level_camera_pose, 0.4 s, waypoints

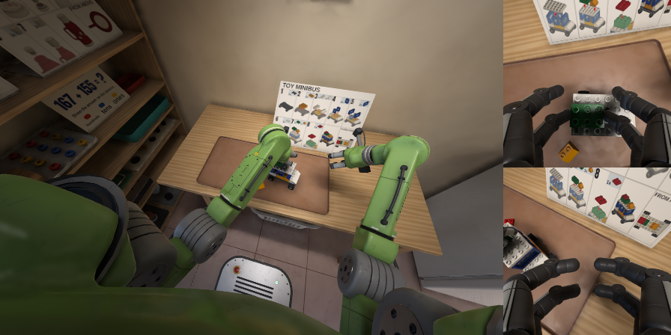R 331 525 401, -17 82 55, 96 0 28, 16, tips 19 -16 130, 18 16 130, -18 16 131, -18 -17 131. L 121 567 445, 23 86 46, 89 0 -45, 62, tips 18 40 147, 18 -38 147, -18 -28 146, -18 30 146. Base. Head 15 56. Camera 696, 0 83 56, 100 0 0
R583631350483582555596500528016t500500500i500500500m500500500r500500500 L530642361523586546589500455062t500500500i500500500m500500500r500500500 B500500500 E500500

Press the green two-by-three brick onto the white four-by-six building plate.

L530642361523586546589500455072t500505500i500494500m500504498r500495498
